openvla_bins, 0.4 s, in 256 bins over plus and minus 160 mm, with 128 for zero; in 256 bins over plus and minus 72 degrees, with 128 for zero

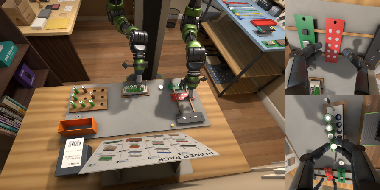R -22 -72 740, -4 68 73, -10 -73 67, 9, tips 0 -13 145, 12 13 147, -12 13 147. L 250 -14 766, -4 53 85, 12 85 -52, 52, tips 0 35 146, 12 -34 147, -12 -34 147. Base. Camera 688, 3 -55 -84

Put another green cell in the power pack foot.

127 126 131 128 128 128 0 128 128 128 128 128 128 128 128 128 128 128 128 128 128 128 105 128 128 128 128 128 128 128 128 128 128 128 128
